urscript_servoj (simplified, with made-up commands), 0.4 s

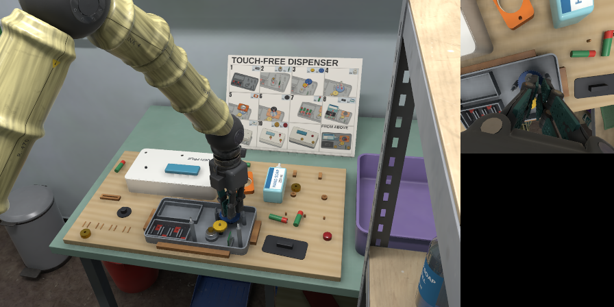R joints 150 26 -31 109 -7 -32 7, 570 -628 87, 1 0 -100, -64 -76 -1, 8. Torso joints 597. Base. Camera -253 -736 866, 80 10 -59, 6 -99 -8
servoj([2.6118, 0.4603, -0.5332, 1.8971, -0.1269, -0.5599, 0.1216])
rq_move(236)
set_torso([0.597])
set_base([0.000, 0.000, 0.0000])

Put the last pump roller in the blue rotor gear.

servoj([2.6151, 0.4559, -0.5323, 1.8980, -0.1253, -0.5646, 0.1233])
rq_move(255)
